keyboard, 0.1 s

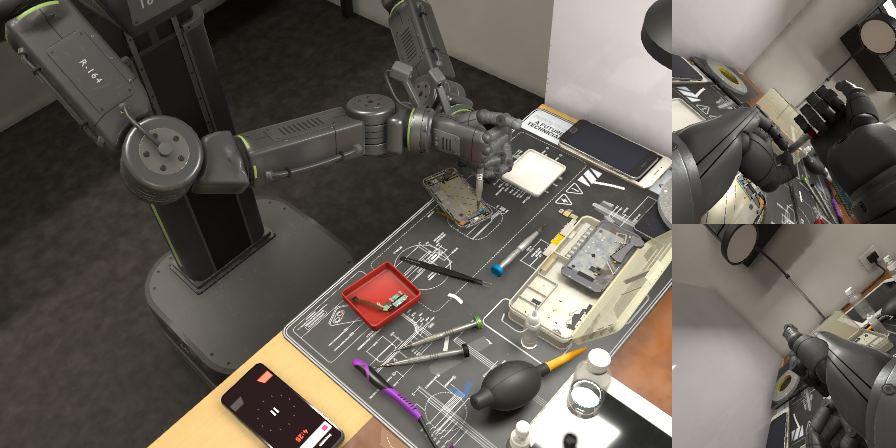R 178 603 688, 94 2 34, 34 -5 -94, 0, tips 46 84 65, 19 39 47, 4 38 45, -11 35 39, -24 36 53. L 126 680 660, -29 -1 -96, -96 0 29, 0, tips 15 -29 90, 16 -46 92, 5 -37 53, -8 -34 48, -18 -34 44. Base. Camera 763, -8 75 66, 99 11 0

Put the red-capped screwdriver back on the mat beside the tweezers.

-
